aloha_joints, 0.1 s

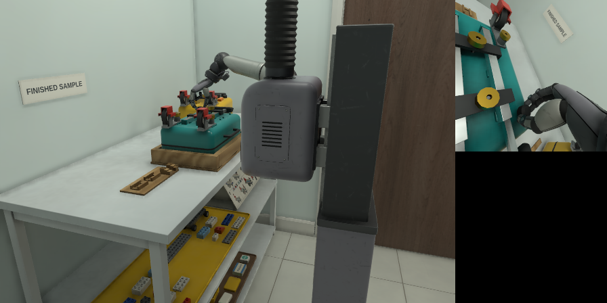R joints 135 85 55 68 -63 -75 -48, 460 -495 911, 0 0 -100, 88 48 0, 17, tips 14 25 104, 19 55 105, 5 54 105, -8 36 47. Torso joints 637. Base. Camera -88 718 1153, 32 -90 -31, -94 -33 -1
[2.356, 1.476, 0.963, 1.183, -1.101, -1.311, -0.835, 0.21, 0.014, 0.025, 0.104, 0.019, 0.055, 0.105, 0.005, 0.054, 0.105, -0.008, 0.036, 0.047, 0.637, 0.000, 0.000, 0.000]

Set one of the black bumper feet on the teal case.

[2.355, 1.481, 0.962, 1.192, -1.106, -1.303, -0.824, 0.03, 0.015, 0.038, 0.100, 0.019, 0.049, 0.103, 0.005, 0.048, 0.103, -0.008, 0.036, 0.046, 0.637, 0.000, 0.000, 0.000]
